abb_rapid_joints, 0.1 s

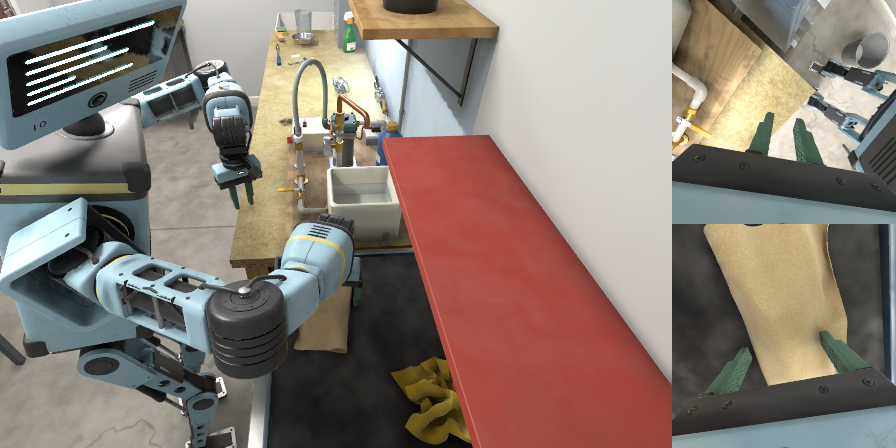R joints 125 55 -121 109 -84 72 -11, 444 -305 18, -2 1 -100, -87 49 2, 96. L joints 114 19 -89 120 98 -89 17, 327 25 100, -1 -1 -100, -99 -12 1, 28. Torso joints 483. Base. Camera 223 -810 746, 30 68 -67, 91 -41 0
T_ROB_R: MoveAbsJ [124.8,55.4,-121.3,109.2,-83.6,72.4,-11.3], vmax, fine, tool0;
T_ROB_R: g_MoveTo 95.7;
T_ROB_L: MoveAbsJ [113.5,19.4,-89.3,119.6,98.3,-88.7,17.3], vmax, fine, tool0;
T_ROB_L: g_MoveTo 28.2;
Set_torso [482.6];
Set_base [0.0,0.0,0.0];

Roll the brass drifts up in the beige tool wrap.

T_ROB_R: MoveAbsJ [124.4,55.3,-121.4,109.1,-83.9,72.0,-11.2], vmax, fine, tool0;
